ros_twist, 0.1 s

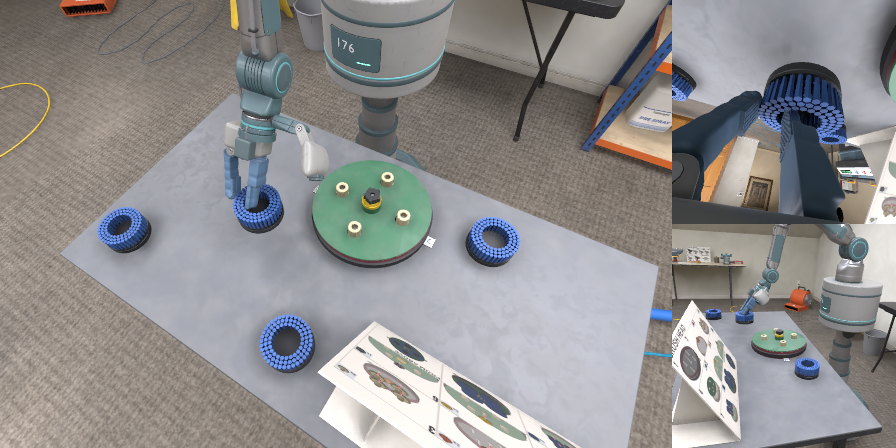R 640 41 108, 57 6 -82, -11 99 0, 29. Base. Camera 871 437 694, -41 -31 -86, -54 84 -5

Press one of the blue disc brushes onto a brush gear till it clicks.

twist: {linear: {x: -0.083, y: 0.205, z: 0.068}, angular: {x: 0.02, y: 0.01, z: 0.48}}
gripper: {position: 0.000}
cmd_vel: {linear: {x: 0.000, y: 0.000}, angular: {z: 0.00}}
